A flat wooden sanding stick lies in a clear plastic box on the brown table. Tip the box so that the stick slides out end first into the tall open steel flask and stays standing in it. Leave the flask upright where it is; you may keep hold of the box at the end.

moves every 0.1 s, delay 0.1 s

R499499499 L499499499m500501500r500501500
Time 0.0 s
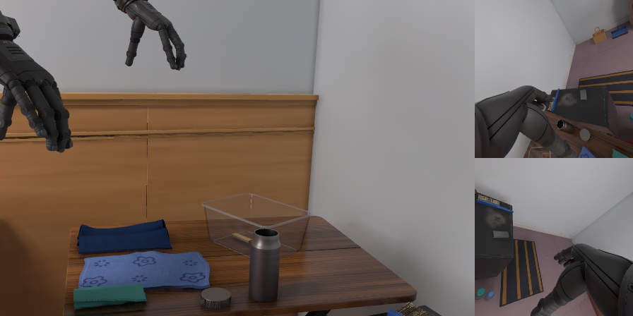C512 R434532413500600500593500463081t513490603i518589604m503590605r489590602l476588586e389452359 L455512511500600500407500537081t513510603i518411604m503410605r489410602l476412586e365470549

L502500507500498500500t500494501i500506501m500506500r500506500l500504502
L508501519500495499500t500489501i500511501m500512500r500512500l500509504
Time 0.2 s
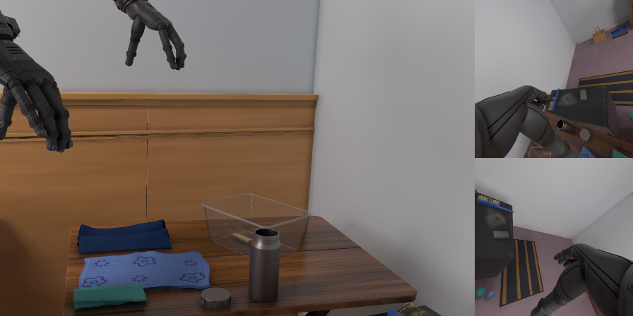C512 R434532412500600500593500463081t513490603i518589604m503590605r489590602l476588586e389452358 L455512511500600500407500536081t513509604i518413605m503412605r490412602l476413586e365470549

L515503535500491498500t500488501i500513501m500512500r500512500
L522504548501487498500t500488500i500511500m500512500r500512500l500505503
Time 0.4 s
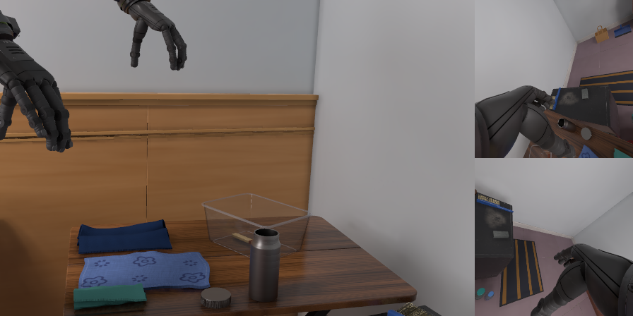C512 R434532412500600500593500463081t513490603i518589604m503590605r489590602l476588586e389452358 L457513514500600500406500534070t513502605i518420606m503419605r490419602l476419589e365470549

L526505557501484498500t500488500i500511500m500512500r500512500l501507502
L528506561501482498500t500496500i500501500m500504500r500505500l501507502
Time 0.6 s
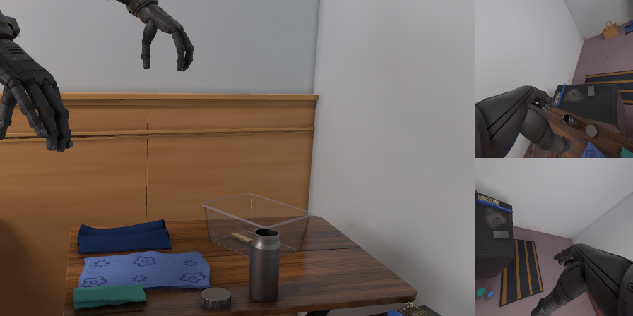C512 R434532412500600500593500463081t513490603i518589604m503590605r489590602l476588586e389452358 L462514525501600500403501524052t513493605i518429606m503428605r490428602l477423591e367471549

L528507562501481497500t500488499i500505499m500503499r500505500l500509501
L528507563502480497500t500498500i500502500m500503500l500504500
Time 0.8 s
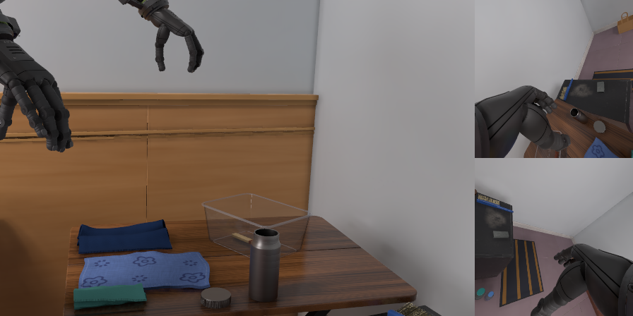C512 R434532412500600500593500463081t513490603i518589604m503590605r489590602l476588586e389452358 L466515533502600500401502517049t513491605i518429606m503430605r490431602l477427592e368471550

R498500500 L528508563502480497500t500497500i500505500m500504500r500503500l500504500
L529508563502479497500t501490499i500506500m500504500
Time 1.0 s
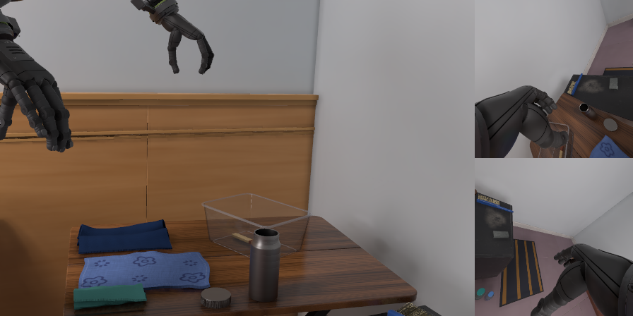C512 R434532412500600500593500463081t513490603i518589604m503590605r489590602l476588586e389452358 L472516546504600501400504503042t513487604i518433605m503433605r490433602l477431592e373473550

L529509562502479496500t502475494i500513498m500506499r500501500
L529510562502478496500t500502500i500499500m500501500
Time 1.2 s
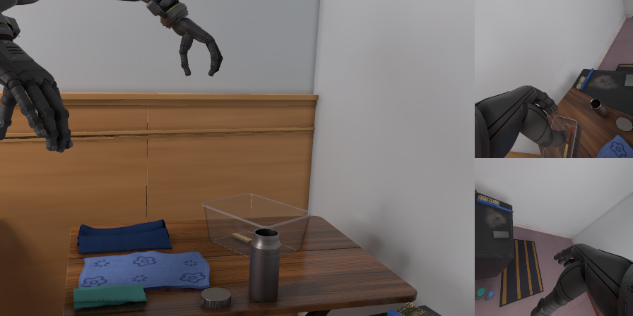C512 R434533413500600500593500463081t513490603i518589604m503590605r489590602l476588586e389452358 L476517554504600501400505494033t513481604i518436605m503435605r490434602l477432592e375473550

L528511562502477496500i500496500
L528512561502476496500i500494501
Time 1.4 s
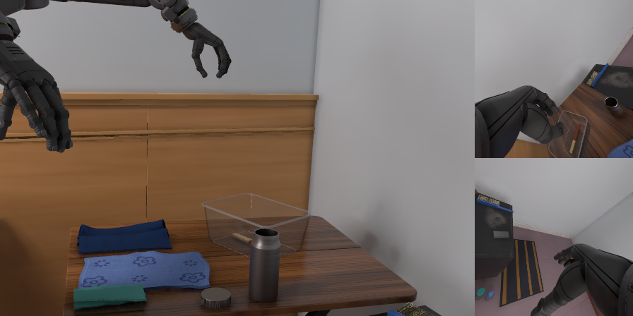C512 R434533413500600500593500463081t513490603i518589604m503590605r489590602l476588586e389452359 L481519564506600502402506482027t514477603i518438605m503436605r490434602l477432592e380476550

L526512556502477496500
L522511549502479497500m500499500
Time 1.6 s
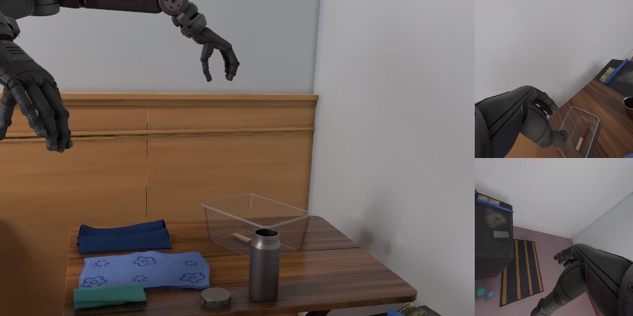C512 R434533413500600500593500463081t513490603i518589604m503590605r489590602l476588586e389452359 L486521574507600504405508469038t513486604i518435605m503435605r490434602l477432592e386479550

L517510539502482497500
L512508529502486498500
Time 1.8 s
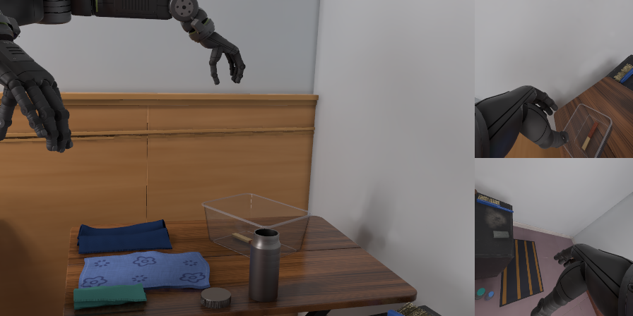C512 R434533413500600500593500463081t513490603i518589604m503590605r489590602l476588586e389452358 L490523582508600505410510458039t513487604i518435606m503435605r490434602l477432592e392483550

L507506520502490498500
L504503512501493499500
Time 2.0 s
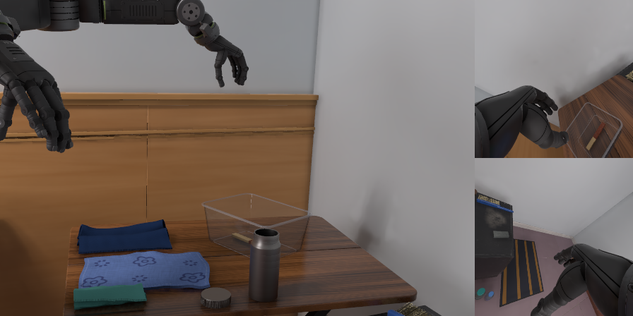C512 R434533413500600500593500463081t513490603i518589604m503590605r489590602l476588586e389452358 L493525588509599507414511450039t513487604i518435606m503434605r490434602l477432592e398489548

L501501506
L500500502
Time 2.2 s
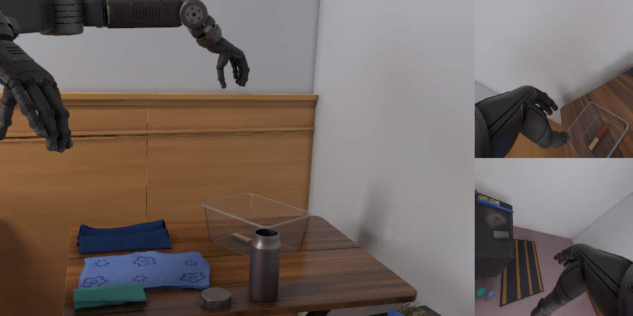C512 R434533413500600500593500463081t513490603i518589604m503590605r489590602l476588586e389452358 L493526589509599507415511448039t513487604i518435606m503434605r490434602l477432592e399490548

L499500501501499499500
hold
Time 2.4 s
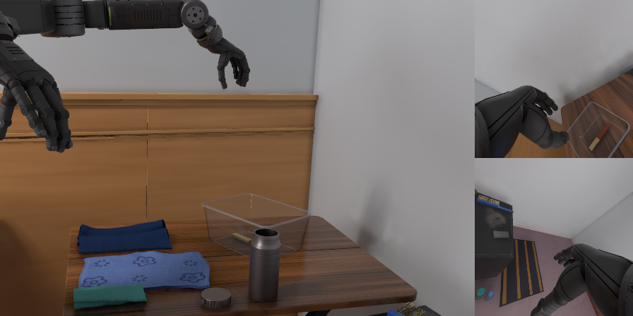C512 R434533413500600500593500463081t513490603i518589604m503590605r489590602l476588586e389452358 L494526590509599507416512447039t513487604i518435606m503434605r490434602l477432592e400491548

hold
L498498499
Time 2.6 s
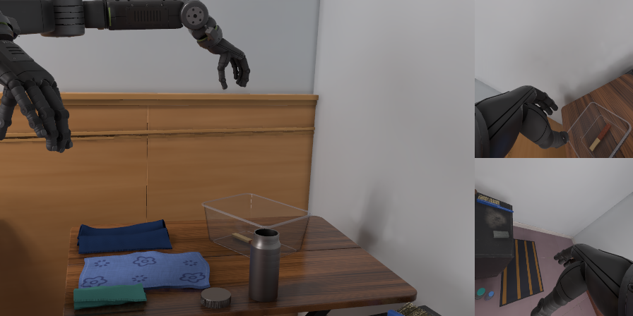C512 R434533413500600500593500463081t513490603i518589604m503590605r489590602l476588586e389452358 L494526590510599508416512447039t513487604i518435606m503434605r490434602l477432592e399490548

hold
R499502499 L498501499
R499506499e501507501 L498506499e502507499
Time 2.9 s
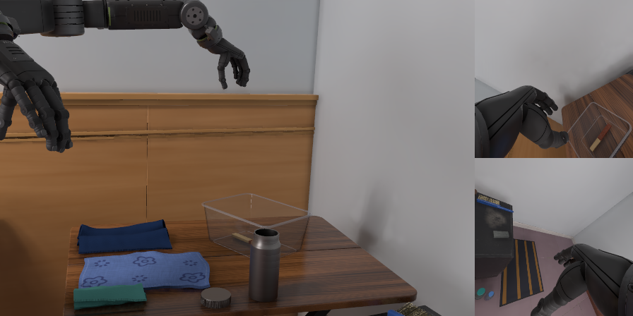C512 R434533413500600500593500463081t513490603i518589604m503590605r489590602l476588586e389452358 L494526590510599508416512447039t513487604i518435606m503434605r490434602l477432592e399490548

R499511499e500513501 L498511499e502513499
R499517499e500519501 L498516499e502520499
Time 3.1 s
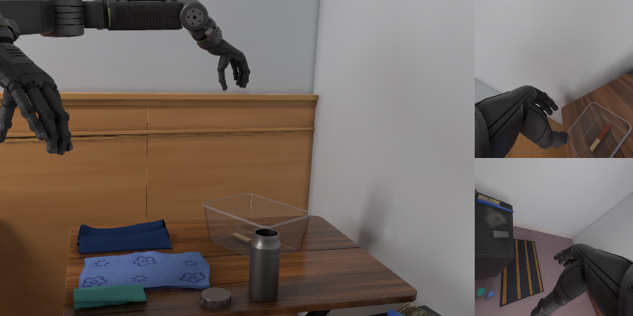C512 R434534413500600500593500463081t513490603i518589604m503590605r489590602l476588586e389454359 L494528590510599508416512447039t513487604i518435606m503434605r490434602l477432592e399492548

R499522499e500523501 L498521499e502525499
R498527500e502527501 L498526499e502528500
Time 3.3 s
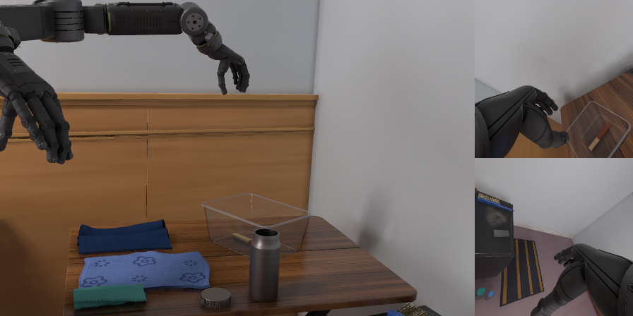C512 R434538412500600500593500463081t513490603i518589604m503590605r489590602l476588586e389457358 L494531590510599508416512447039t513487604i518435606m503434605r490434602l477432592e399495548

R498531500e503530502 L498531499e501529500
R498531500e503530502 L498531499e501529500
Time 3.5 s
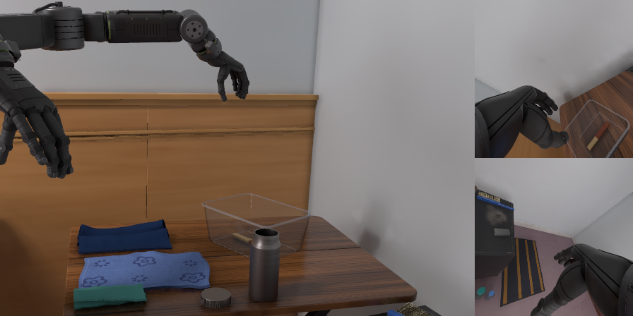C512 R434542413500600500593500463081t513490603i518589604m503590605r489590602l476588586e389459359 L494535590510599508416512447039t513487604i518435606m503434605r490434602l477432592e399497548

R499531499e503530502 L498530499e501529500
R499527499e501528501 L498526499e502528499
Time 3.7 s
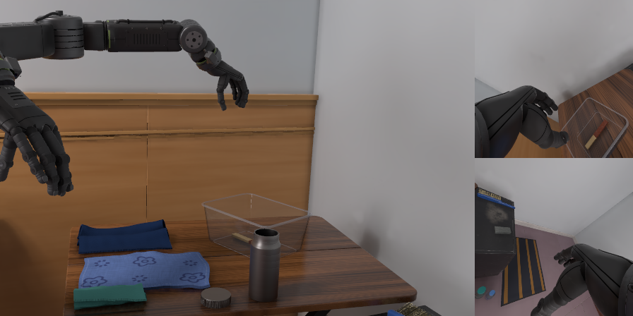C512 R434548413500600500593500463081t513490603i518589604m503590605r489590602l476588586e389467359 L494542590510599508416512447039t513487604i518435606m503434605r490434602l477432592e399504548

R499527499e501528501 L498527499e502529499
R499526499e500527501 L498525499e502529499
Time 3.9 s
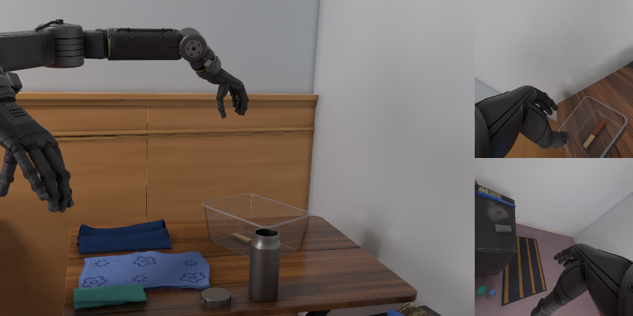C512 R434553412500600500593500463081t513490603i518589604m503590605r489590602l476588586e389471359 L494546590510599508416512447039t513487604i518435606m503434605r490434602l477432592e399509548

R499527500e501528501 L498526499e502530499
R499527500e501529501 L498527499e502530499
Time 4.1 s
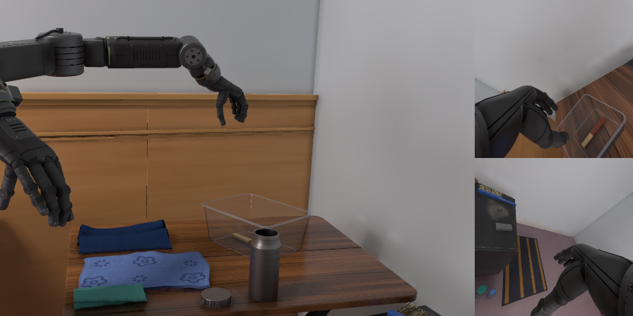C512 R434558412500600500593500463081t513490603i518589604m503590605r489590602l476588586e389476359 L494551590510599508416512447039t513487604i518435606m503434605r490434602l477432592e399513548

R499528500e501529501 L498528499e502531499
R498527499e500529501 L498527499e502531499
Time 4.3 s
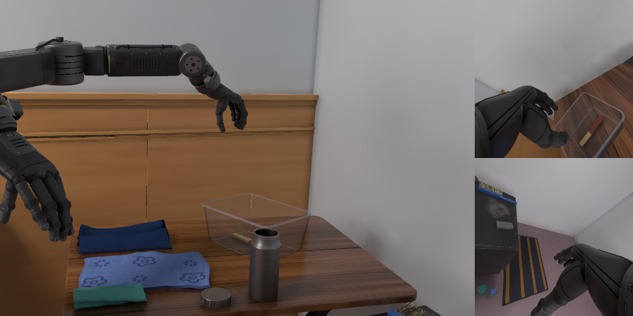C512 R434561413500600500593500463081t513490603i518589604m503590605r489590602l476588586e389478359 L494554590510599508416512447039t513487604i518435606m503434605r490434602l477432592e399516548

R498527499e500529501 L499527499e502531499
R498528499e501529501 L499527499e502531499
